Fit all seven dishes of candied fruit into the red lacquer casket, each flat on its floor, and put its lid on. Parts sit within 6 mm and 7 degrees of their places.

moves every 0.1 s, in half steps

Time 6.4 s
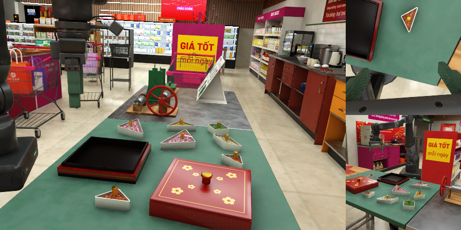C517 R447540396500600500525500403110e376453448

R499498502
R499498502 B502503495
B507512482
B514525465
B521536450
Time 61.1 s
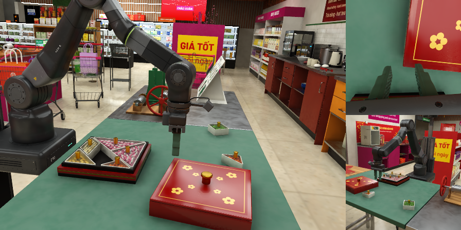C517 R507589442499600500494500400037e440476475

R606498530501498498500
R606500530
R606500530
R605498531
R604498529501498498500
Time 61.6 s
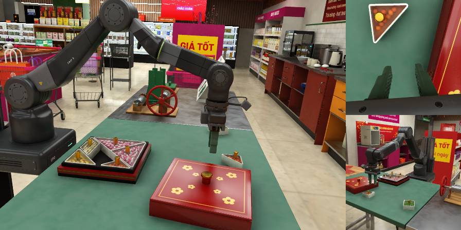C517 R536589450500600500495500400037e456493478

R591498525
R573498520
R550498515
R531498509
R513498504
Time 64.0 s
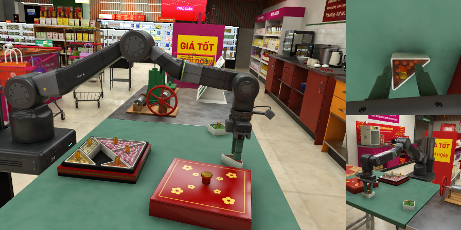C517 R555597455500600500497500400037e469514481

hold
R498498499500500500463
hold
hold
hold
hold
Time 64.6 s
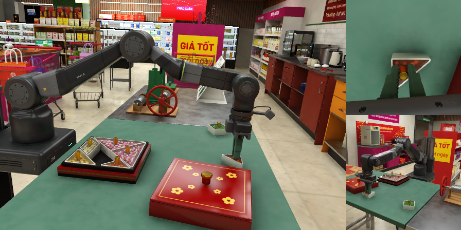C517 R555598455500600500497500400014e469514481

hold
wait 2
R496482501
R489464501498502499500
R473436500499506498500
R454420499500510500500
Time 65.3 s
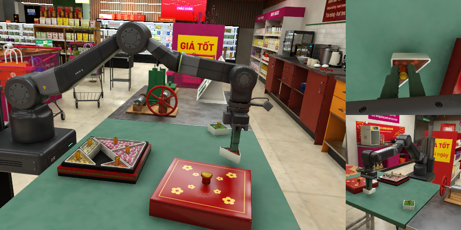C517 R551588455501600500494500400014e466507481

R430424496500514500500
R409446498500518500500
R396470498500520500500
R390488498501522502500
R388498498501524502500
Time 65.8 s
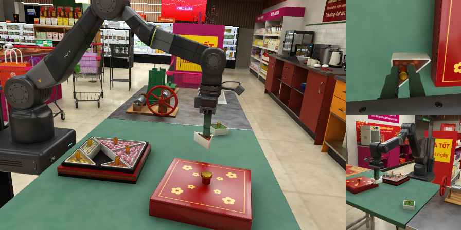C517 R526579454500600500476500403014e448483481

R387498495500524500500
R387498495500522500500
R388498498499522502500
R388498498499522502500
R388498498500522500500
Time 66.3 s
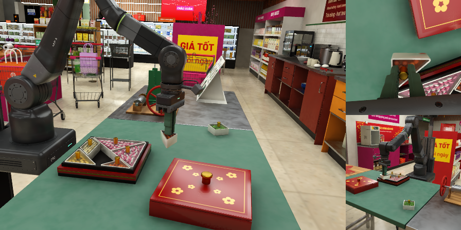C517 R496579453501600500456500410014e428467482

R386498497500522500500
R388500498499522502500
R388500498499522502500
R389500496502524501500
R389500496502524501500
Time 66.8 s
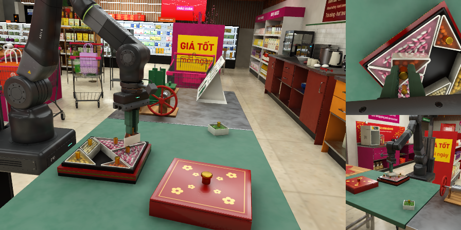C517 R466579452501600501438501421014e408457483

R390502498499522502500
R404502499499518502500
R421500499500516500500
R446500499500512500500
R466500500
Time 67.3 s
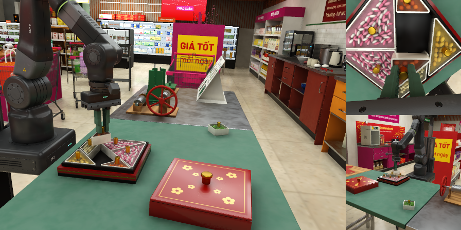C517 R445580452501600500427501431014e393453484

R485500500499502502500
hold
hold
hold
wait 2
R502500501
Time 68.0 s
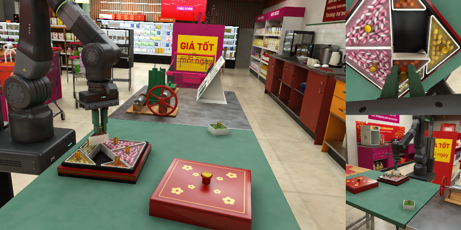C517 R444580452500600500427500432014e392452485

hold
hold
hold
R498508499
R498518499
R498526499
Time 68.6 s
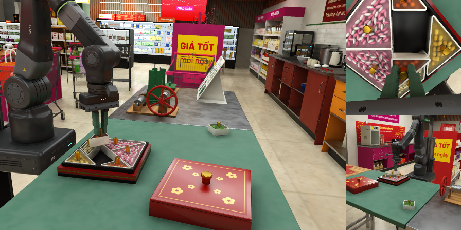C517 R445582452500600500427500432014e394453484

R500530500
R498532499
R498530501
R497528503
R498526506
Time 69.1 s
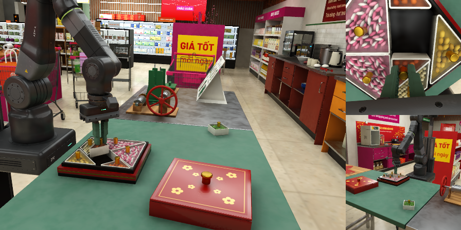C517 R445590452500600500427500432014e402455482

R496522505
R497516503
R498510501
R499506502500500500523
hold
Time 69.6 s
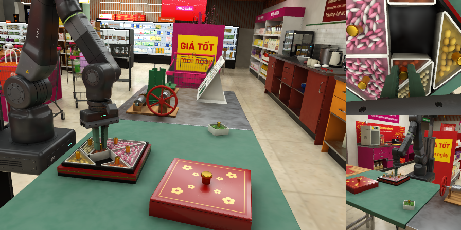C517 R444595452500600500427500432014e406456481

hold
hold
hold
hold
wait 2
R498484499
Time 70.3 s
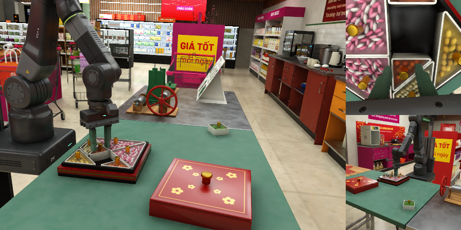C517 R444594453500600500427500432037e406457481

R500470500
R501464502
R505468506
R518480516
R536492527
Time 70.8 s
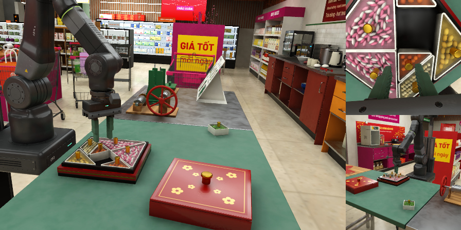C517 R447587455500600500427500432037e400454483

R556498542
R572500553
R582500562501498498500
R587500566
R589498566
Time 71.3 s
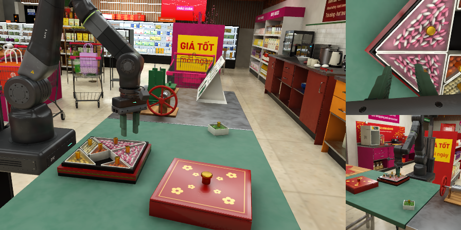C517 R468587470500600500428500431037e410457488

R589498566
R591500567500498500500
R589500566
R589500566
R589498564
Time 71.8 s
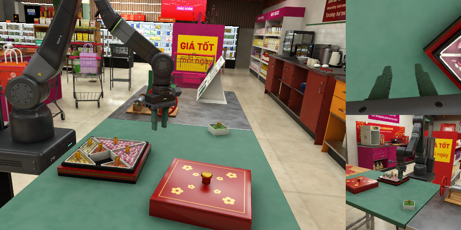C517 R492587488499600499428499430037e424464496

R589500564502498499500
R589500566
R587502566
R587502566
R589502564501498498500
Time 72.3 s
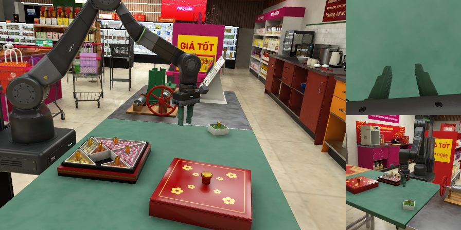C517 R516588505499600500429500430037e439475505

R589502566
R589502566
R589502566
R587504564
R584504561501498498500
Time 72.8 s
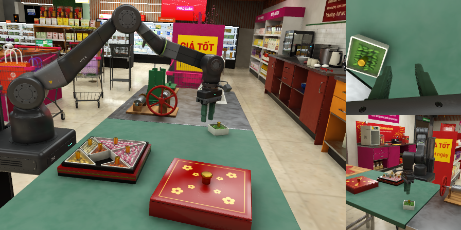C517 R540589523500600500430500429037e454493514

R576502554
R562500546
R543498532
R526498518
R511498505
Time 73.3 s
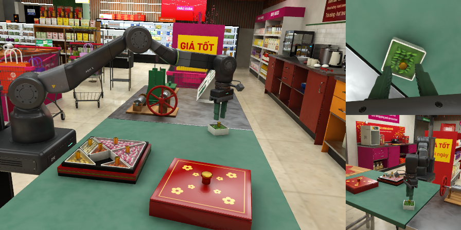C517 R553590533500600500430500428037e463510521

hold
hold
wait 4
R497496497
hold
hold
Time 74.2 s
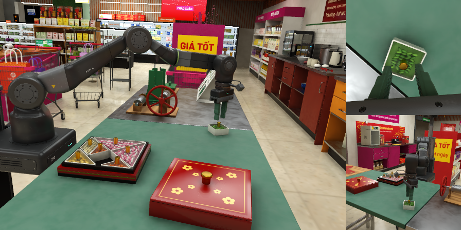C517 R553589532500600500430500429037e463510521

hold
R496504499
R496514499
R498526499
R498532499
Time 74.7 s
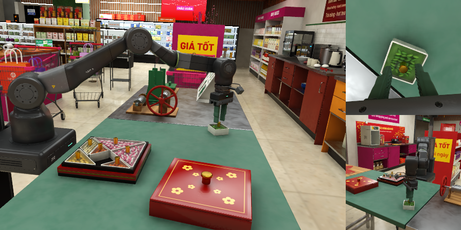C517 R553594533500600500430500429037e464511521

R499528498
R497520497
hold
hold
hold
R498498499500500500463
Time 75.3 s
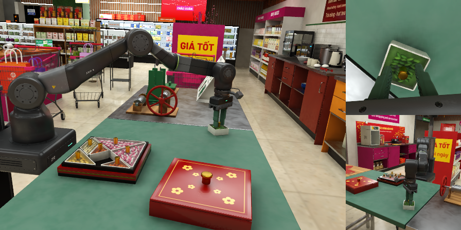C517 R553597532500600500430500429037e464513521

hold
hold
hold
hold
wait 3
R493482494500498500500
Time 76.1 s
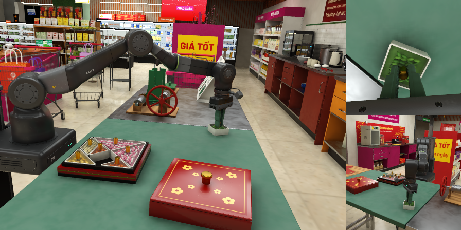C517 R553597533500600500430500428014e464513521

R487464488
R472434475500498500500
R455418462500496500500
R437422444500494500500
R424446432500494500500
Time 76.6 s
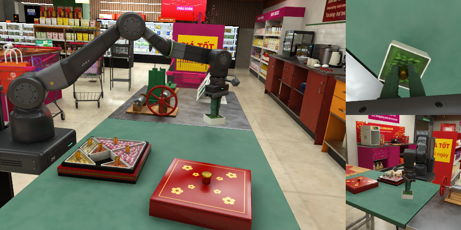C517 R544582525500600500433500426014e456496516

R418472425500494500500
R416488425499492502500
R414496424499492502500
R415498422500492500500
R415496422500492500500
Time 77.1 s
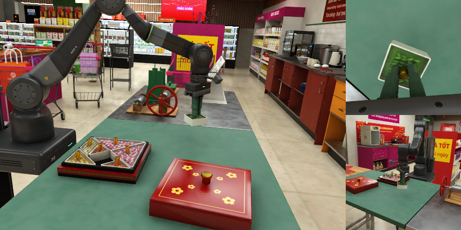C517 R522579504501600500438501422014e440476505

R415496422499492502500
R415498422499492502500
R414498424500492500500
R414498424500494500500
R414498424500494500500
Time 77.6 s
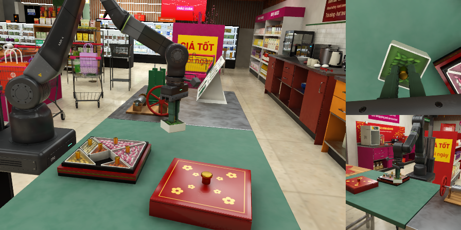C517 R500579484501600501444501417014e426465495

R416498425499492502500
R416498425498492501500
R414498424498492499500
R414500424500492500500
R414500424499492502500
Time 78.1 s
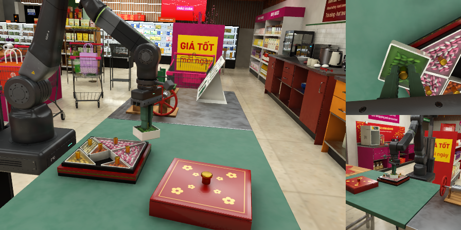C517 R477579464501600501450501413014e412458487

R416500425499492502500
R416500425498492499500
R417500427498494499500
R428500435499494502500
R441500447499494502500
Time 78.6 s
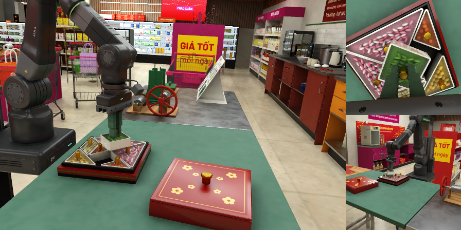C517 R456580444500600500456501410014e402455480

R461500463
R475498478
R488498490
hold
hold
